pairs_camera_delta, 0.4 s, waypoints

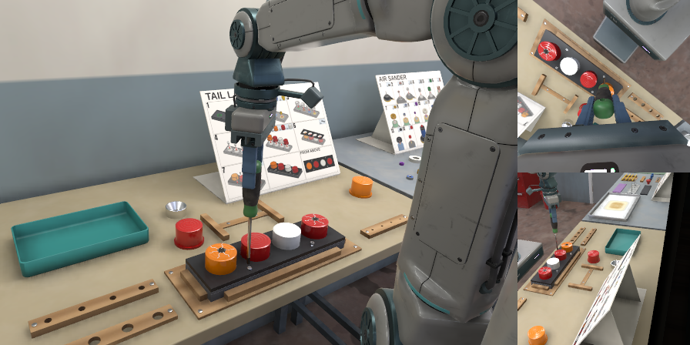R -11 6 661, -6 91 40, -22 38 -90, 31. Base. Camera 1351, 6 -92 -40

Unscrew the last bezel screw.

position x=+2 y=+12 z=+5 rotation rx=+0.3 ry=-5.3 rz=-2.3 grip=-31 | base forward=+0 left=+0 turn_left=+0.0
